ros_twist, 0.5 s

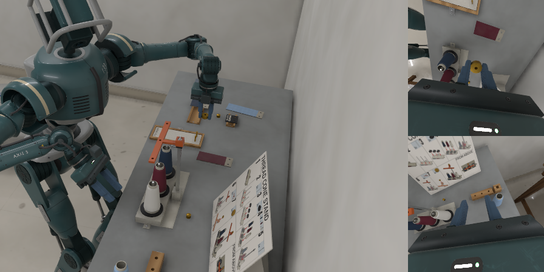R 451 -284 296, 69 18 -70, 25 -97 0, 40. L 426 260 255, 1 1 -100, 93 36 1, 24. Base. Camera 1122 -1060 1283, -37 71 -60, 85 52 9

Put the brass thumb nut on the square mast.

right_twist: {linear: {x: 0.000, y: 0.000, z: 0.000}, angular: {x: 0.00, y: 0.00, z: 0.00}}
right_gripper: {position: 0.040}
left_twist: {linear: {x: 0.026, y: -0.225, z: 0.089}, angular: {x: 0.00, y: 0.02, z: -0.30}}
left_gripper: {position: 0.000}
cmd_vel: {linear: {x: 0.000, y: 0.000}, angular: {z: 0.000}}
